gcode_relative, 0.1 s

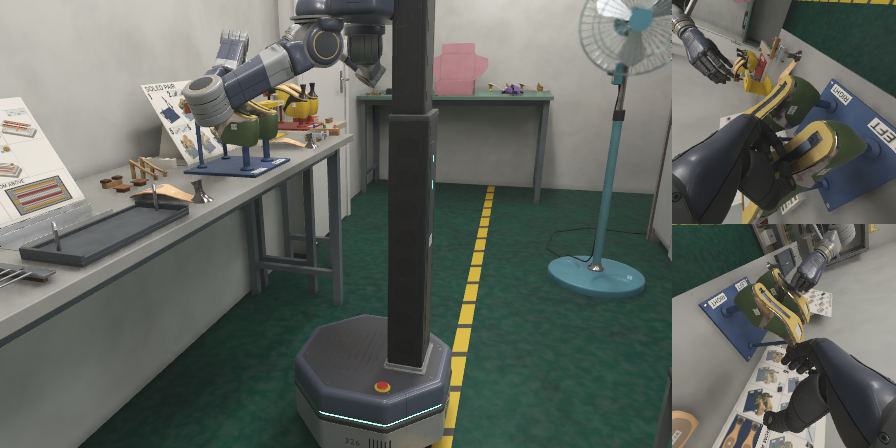R 464 -308 1123, 50 0 -86, 0 100 0, 70, tips 15 4 124, 21 89 125, 4 89 125, -13 90 122, -27 90 109. L 428 40 1046, 48 0 -87, -1 100 0, 1, tips 17 -34 106, 18 -56 108, 7 -44 66, -10 -42 58, -21 -41 53. Base. Camera -380 1421 1203, 31 -89 -32, -95 -32 -3

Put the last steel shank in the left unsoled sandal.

T1 G91 G1 X0.0 Y0.0 Z0.0 A0.0 B0.0 C0.0 S70.4
T2 G91 G1 X0.0 Y0.0 Z0.0 A0.0 B0.0 C0.0 S0.0
